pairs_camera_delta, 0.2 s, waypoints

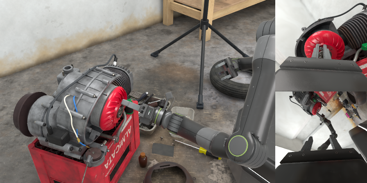R 425 -98 1497, -64 26 -72, 41 91 -4, 58. L -45 43 1111, -91 -36 23, 20 12 97, 13. Camera 1117, -4 -82 -58

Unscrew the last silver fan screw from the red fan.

R: position x=+0 y=+0 z=+0 | L: position x=+0 y=+0 z=+0 rotation rx=-4.3 ry=-1.6 rz=+0.8 grip=-5
